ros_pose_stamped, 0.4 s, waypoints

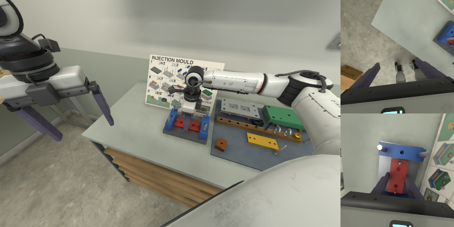R 461 -263 38, 0 0 -100, 75 -66 0, 56. L 436 115 223, 0 0 -100, 0 -100 0, 128. Base. Camera 145 -32 489, 65 -28 -70, -39 -92 0
right_pose: {position: {x: 0.4606, y: -0.2632, z: 0.0382}, orientation: {x: -0.912, y: -0.411, z: 0.000, w: 0.000}}
right_gripper: {position: 0.0558}
left_pose: {position: {x: 0.4356, y: 0.1152, z: 0.2235}, orientation: {x: 1.000, y: 0.001, z: 0.000, w: 0.000}}
left_gripper: {position: 0.1280}
base: {forward: 0.0000, left: 0.0000, turn_left: 0.000}

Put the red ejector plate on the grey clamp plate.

right_pose: {position: {x: 0.4605, y: -0.2633, z: 0.0362}, orientation: {x: -0.912, y: -0.411, z: -0.001, w: 0.002}}
right_gripper: {position: 0.0677}
left_pose: {position: {x: 0.4357, y: 0.1151, z: 0.2235}, orientation: {x: 1.000, y: 0.001, z: 0.000, w: 0.000}}
